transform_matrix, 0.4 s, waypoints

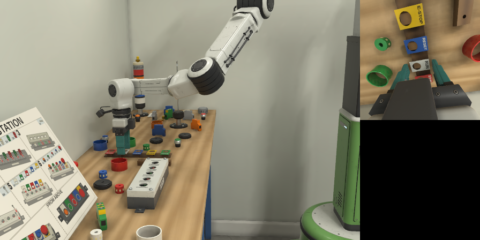R 814 120 27, 0 0 -100, 1 100 0, 61. Base. Camera 435 1451 459, 12 -97 -23, -99 -12 -3
matrix: -1.000 0.007 0.003 0.814 0.007 1.000 -0.002 0.120 -0.003 -0.002 -1.000 0.027; gripper: 0.061
base: 0.000 0.000 0.000

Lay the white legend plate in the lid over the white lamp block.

matrix: -1.000 0.007 0.004 0.815 0.007 1.000 -0.003 0.120 -0.004 -0.002 -1.000 0.025; gripper: 0.048
